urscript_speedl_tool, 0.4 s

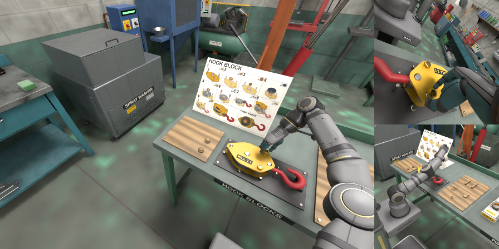R 321 521 384, -1 100 0, -96 -1 -29, 16, tips 12 19 104, 13 60 105, 5 36 62. Base. Camera 589, 0 70 72, 100 0 0

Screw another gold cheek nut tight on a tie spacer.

speedl(in_tool([-0.001, 0.000, -0.001, 0.00, 0.00, 0.02]), a=5)
rq_move(207)
set_thumb([0.003, 0.003, 0.000])
set_index([0.000, -0.003, 0.000])
set_middle([0.000, 0.000, 0.000])
set_base([0.000, 0.000, 0.000])
